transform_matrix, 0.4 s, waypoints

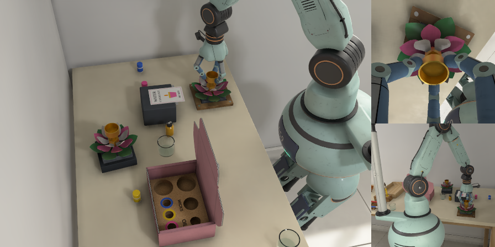R 246 -273 894, 0 0 -100, -99 13 0, 37, tips 0 -26 146, 24 12 146, -22 15 146. Base. Camera 573 826 1830, -15 -68 -72, -98 20 1
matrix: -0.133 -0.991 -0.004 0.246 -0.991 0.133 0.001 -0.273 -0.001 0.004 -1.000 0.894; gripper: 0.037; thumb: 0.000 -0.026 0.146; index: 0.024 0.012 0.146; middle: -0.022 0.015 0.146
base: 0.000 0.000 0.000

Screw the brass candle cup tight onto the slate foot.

matrix: -0.081 -0.997 -0.004 0.246 -0.997 0.081 0.001 -0.273 -0.001 0.004 -1.000 0.894; gripper: 0.022; thumb: 0.000 -0.007 0.138; index: -0.005 0.005 0.131; middle: 0.002 -0.003 0.131
